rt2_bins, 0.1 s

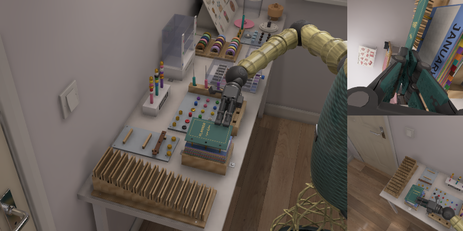R 505 -57 147, 7 97 -23, 0 -23 -97, 2. Base. Camera 425 1061 1091, 17 -75 -64, -97 -23 1

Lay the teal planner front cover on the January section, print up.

0 127 127 127 129 129 126 255 128 128 128
